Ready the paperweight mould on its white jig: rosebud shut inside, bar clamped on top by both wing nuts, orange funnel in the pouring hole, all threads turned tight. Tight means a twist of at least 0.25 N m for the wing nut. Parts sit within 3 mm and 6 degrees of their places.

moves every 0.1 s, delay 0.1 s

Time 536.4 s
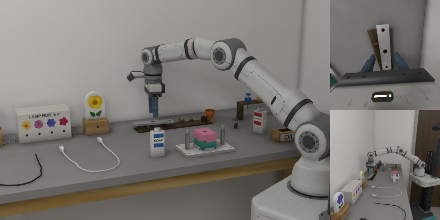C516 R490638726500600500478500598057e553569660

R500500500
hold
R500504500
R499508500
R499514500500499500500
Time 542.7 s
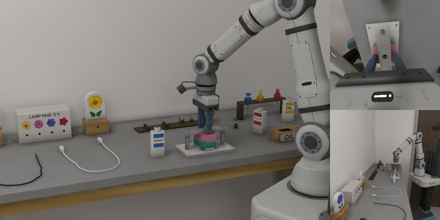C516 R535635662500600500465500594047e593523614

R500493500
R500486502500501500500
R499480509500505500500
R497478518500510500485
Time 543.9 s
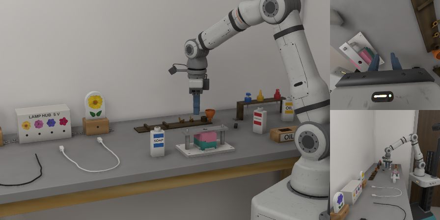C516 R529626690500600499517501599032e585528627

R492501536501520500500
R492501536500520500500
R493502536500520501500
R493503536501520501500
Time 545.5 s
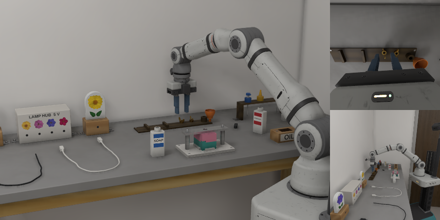C516 R518641739500600500590500543032e568560664

hold
hold
hold
hold
R500502499500498500500
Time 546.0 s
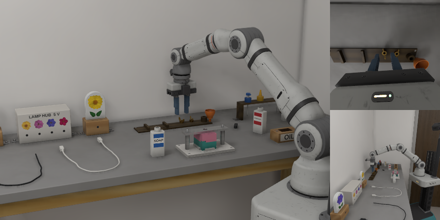C516 R518641739500600500590500543032e568560664

R500505498500496500500
R500510497500493500500
R500514498500492500500
R500516498500494500500
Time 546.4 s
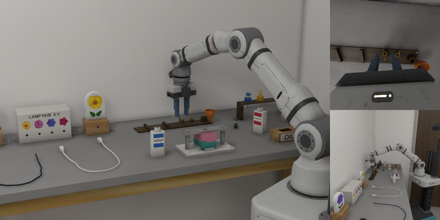C516 R518644738500600500587500549032e567561664

R500515499
R500512499
R500509500
R500505500
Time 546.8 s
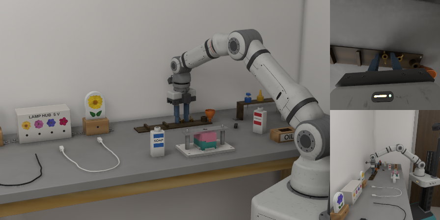C516 R518650738500600500585500552032e567562665

R500502500
hold
R500502500500500500468
hold
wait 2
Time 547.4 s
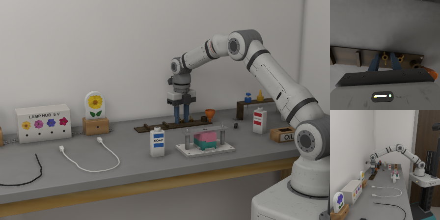C516 R518650738500600500585500552028e567562665

hold
hold
R501501500
R501495500
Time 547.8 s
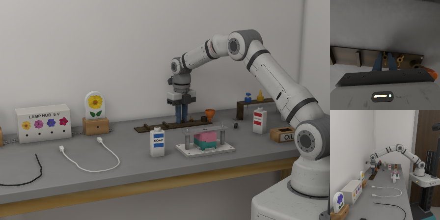C516 R518650738500600500585500552016e567562665

R501487498500499500500
R503475491500495500500
R507466482500490500500
R512460472500486500500
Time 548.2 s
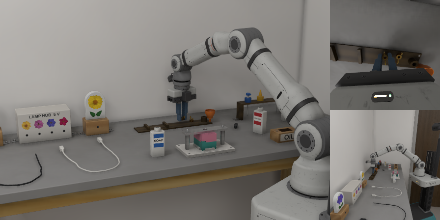C516 R518646737500600500584500555016e568559663

R515460465499482500500
R516465460499480499500
R517471458499480499500
R518478455499480500500
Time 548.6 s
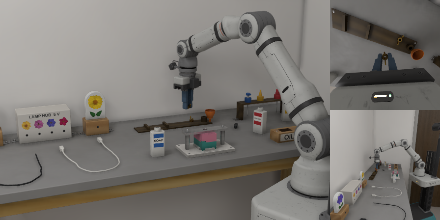C516 R524630723500600500568500573016e575545651

R520484453499480500500
R521489451499480500500
R521492450500480499500
R521495448500480500500
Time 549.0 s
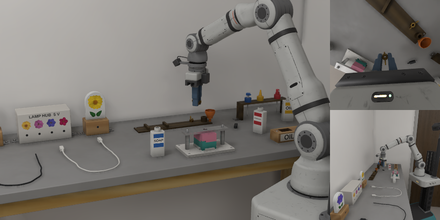C516 R532623704500600500545500590016e584532635

R521498447499480500500
R521499448499480500500
R521501450499481499500
R518507456499484499500
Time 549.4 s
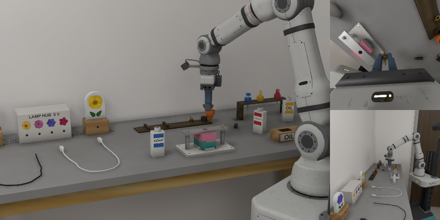C516 R541623683500600500517500599016e594524619

R514514466499487500500
R507518481
R503516493500498500500
R500510499
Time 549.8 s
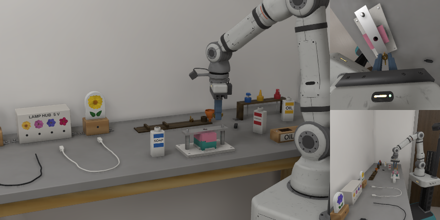C516 R547627668500600500499500600016e600522610

hold
hold
hold
hold
R507501501
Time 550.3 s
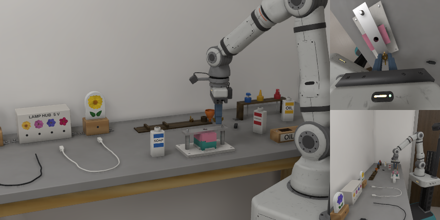C516 R547630668500600500499500600016e600522611

R513502501
R513502500
R507502500
R502505500
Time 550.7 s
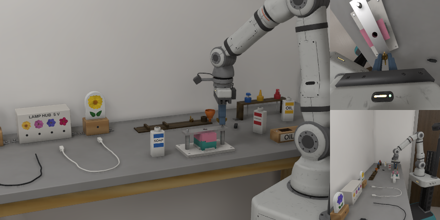C516 R551631668500600500499500600016e601522610

R500508500500503500500
R500506500500521500500
R500502500500541500500
R500501500500553500500
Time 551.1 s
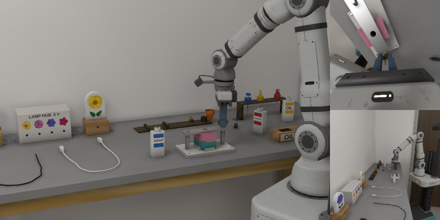C516 R551633668500600500510500600016e601522611

R500501500500556500500
R500501500500556500500
R500501500500555499500
R500501500500555499500
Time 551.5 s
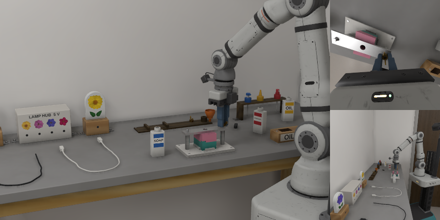C516 R551633668500600499576501565016e601522611

R500501500500552500500
R500501500501534500500
hold
R500501500500503500500
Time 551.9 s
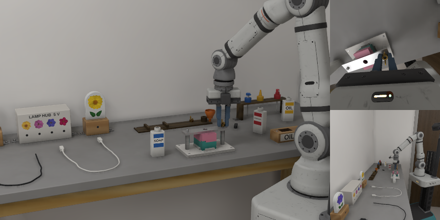C516 R551633668500600499600500504016e600522611

hold
hold
R500501500500499500529
hold
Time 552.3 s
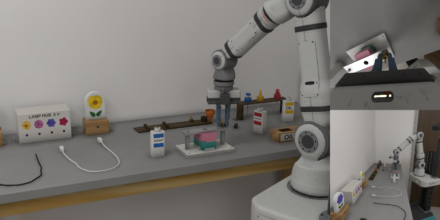C516 R551633668500600499600500501016e600522611

hold
hold
hold
hold
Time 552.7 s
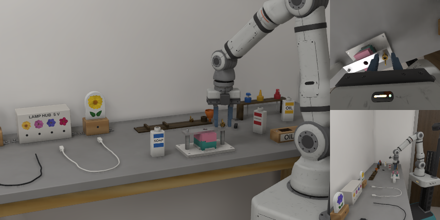C516 R551633668500600499600500502040e600522611

R501499501
R505495508
R510492515
R515493517500496500500
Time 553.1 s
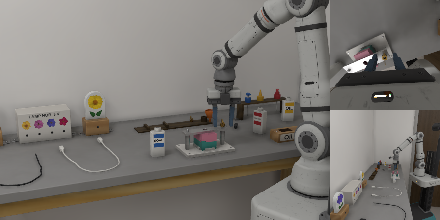C516 R552633669500600500600500502045e601522611

R517498514500491500500
R518500506500489500500
R518500498500489499500
R516500485500488499500
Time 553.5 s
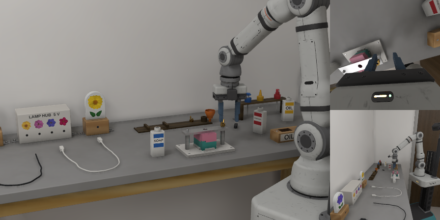C516 R558631675499600499599501512045e602522612

R510500475500488500500
R499500474500488500500
R490499481500488500500
R482500493500489499500
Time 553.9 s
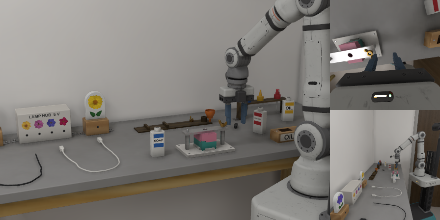C516 R562631667500600500596500528045e607521606

R479501503499489500500
R479501516499488500500
R482500528500488500500
R492500530500489500500
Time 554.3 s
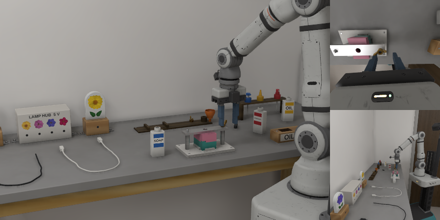C516 R555631667501600499590500544045e603521609

R503501525500489501500
R513500515500489501500
R518499507501489500500
R521500494501489500500
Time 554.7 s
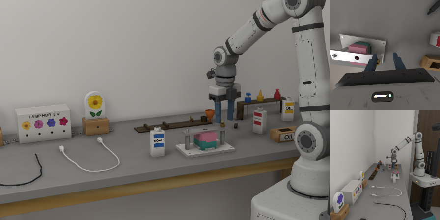C516 R554631677500600499582501558045e600523615

R520500482500489500500
R512500477500488500500
R500499479500488499500
R487500486500488499500
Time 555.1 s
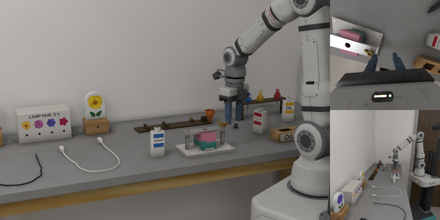C516 R561631672500600500571501570045e604521609

R480501493499489500500
R474501504499489500500
R472500515500488500500
R478500522500488500500
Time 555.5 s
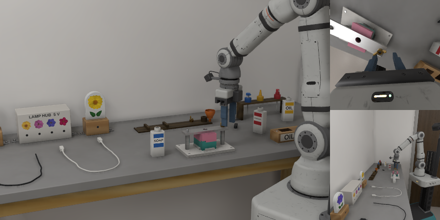C516 R555631669500600499559500581044e602521610

R490501523500489501500
R504500520500489501500
R514500514500489500500
R522500505500489500500
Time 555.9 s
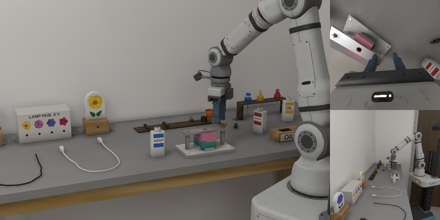C516 R549632677500600499545501590045e597523617

R526500494500489500500
R521499485501488500500
R510499481500488500500
R496500481500489500500
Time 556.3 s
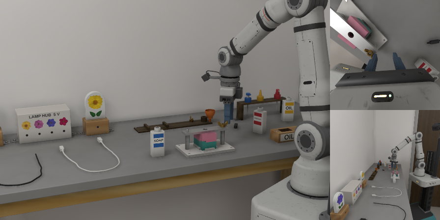C516 R558632676500600499530501596045e601522614

R486501484500489499500
R475500491500488500500
R468500500499488500500
R471501510499489500500
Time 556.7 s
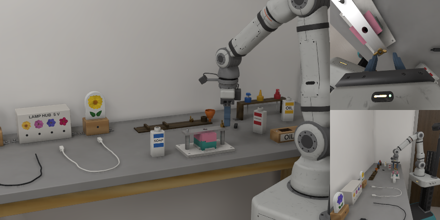C516 R554632670500600500513500599045e601522611

R480501517500489500500
R494500519500489501500
R503500518500489501500
R505500513
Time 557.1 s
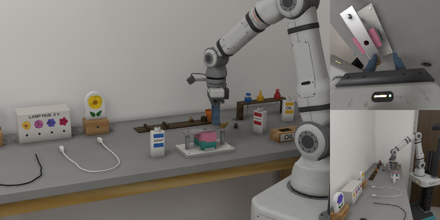C516 R545632676500600499497501600045e595524617

hold
hold
hold
R513500501500495500500
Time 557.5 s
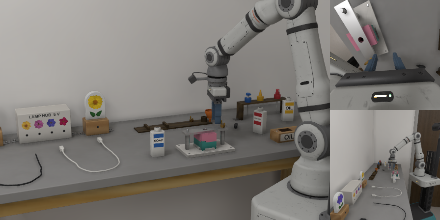C516 R546632679500600499491501600045e595524619

R524500502500490500500
R526500496500488500500
R519500490500489500500
R508500490
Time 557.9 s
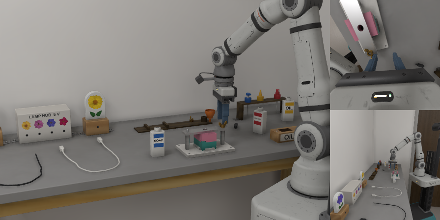C516 R553632679500600499481501598045e598523617

R503499495500497499500
hold
hold
R497500490500496500500
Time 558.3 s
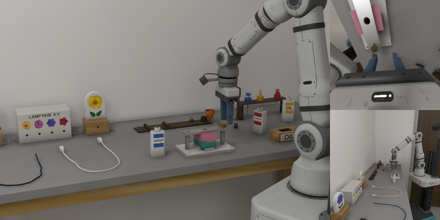C516 R555632677500600500475500597044e600522614

R492500482499491500500
R480500478499489500500
R470501478499490500500
R468501482498494501500
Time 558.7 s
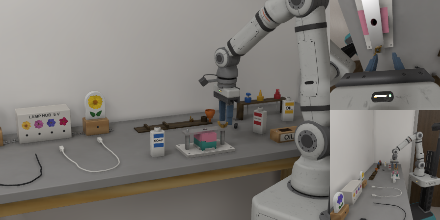C516 R554632674501600501464499593042e600522613

R496500496500502500500
hold
hold
hold
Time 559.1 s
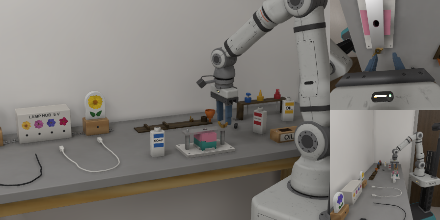C516 R553632674503600504459498591043e600522613

hold
R497500495
R497500496
R498500497
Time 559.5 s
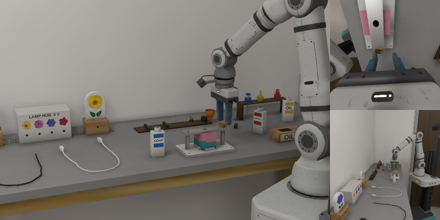C516 R553632674503600503460498592043e600522613

R498500497499501501497
R499500498
R499500499
R499499500499502501505
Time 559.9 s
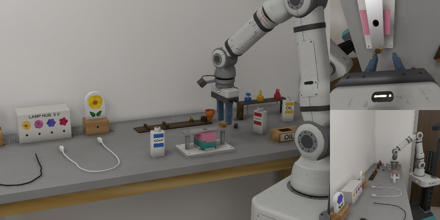C516 R554632674502600503460499592040e600522613

R499496500
R498491500
R496488494
R493488486498501502500
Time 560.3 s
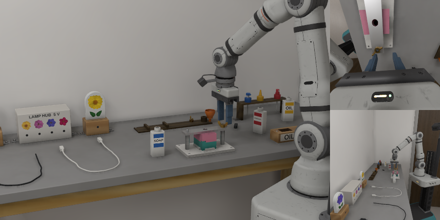C516 R554631675502600502461499592045e600522613

R491490481
R490491478496501503500
R489493478
R503504501501500499496
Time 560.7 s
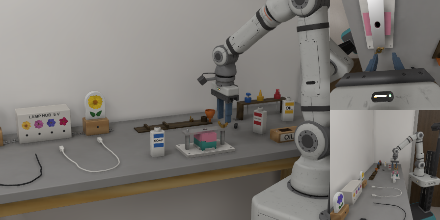C516 R552628672500600503460497592045e602521609

R508507517
R505504510501500499500
hold
hold
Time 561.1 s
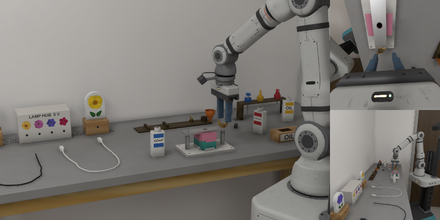C516 R553629672501600504460497591040e602521610

R499500501499500501508
R499497500
R499495500498500501500
R500493499498500501500
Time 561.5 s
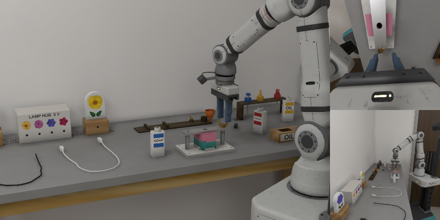C516 R553629672501600503460498592042e602521610

hold
hold
hold
hold
hold
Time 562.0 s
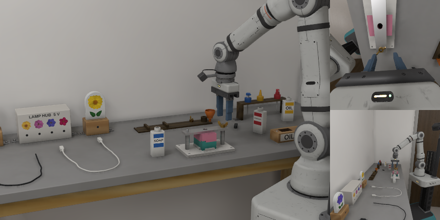C516 R553627672500600501460499592048e602521610

R497500492
R494500486500503500500
R495499488500518500500
R498499496500535500500
R499500500500544501500
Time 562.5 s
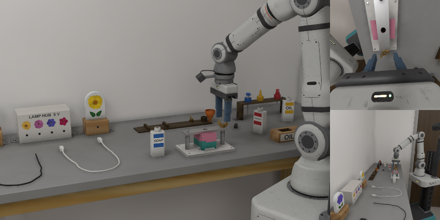C516 R551627668500600501469499595048e603521608

R500500500500545501500
R500500499500545501500
R500502500500543500500
R500513500500528500500
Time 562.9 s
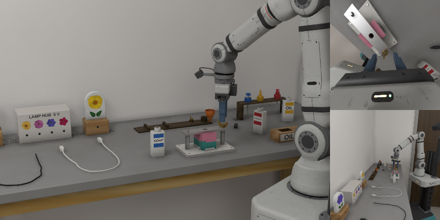C516 R551627668500600501531499595048e603521608

R500522500500511500500
R500518500
hold
hold
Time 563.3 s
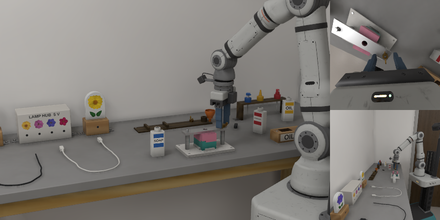C516 R551633668500600501554499584048e601522611

R501499499500500500460
R501500500500500500460
R500500500500500500460
R500500500500500500460
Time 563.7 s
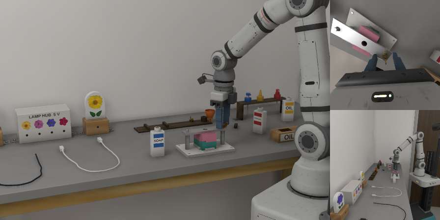C516 R551633668500600501554499584041e601522611

hold
hold
hold
hold
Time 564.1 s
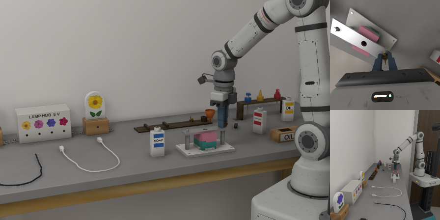C516 R551633668500600501554499584016e601522611

R500500499500503500500
R500500499500519500500
R500500499500537500500
R499500499500547501500
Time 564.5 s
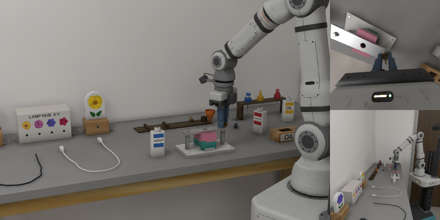C516 R551633668500600501567499574016e601522611

R499500500500546501500
R500500500500530501500
R500500499500514500500
hold
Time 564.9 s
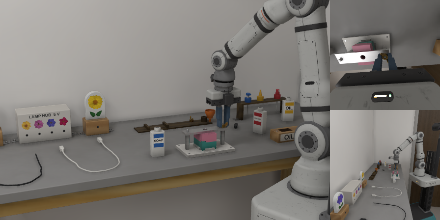C516 R551633668500600500594500534016e601522611

hold
R500500499500502500517
hold
hold
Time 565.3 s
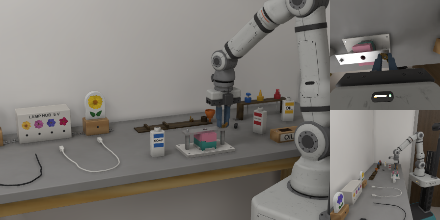C516 R551633668500600500595500532021e601522611

hold
R500498501
R500493500500501500500
R500487501500500500500
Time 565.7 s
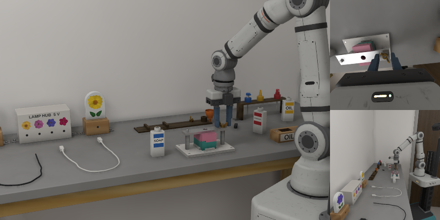C516 R551633668500600500595500531033e601522611

R498480505500495500500
R497477510500490500500
R496485514500485500500
R495494517500482500500
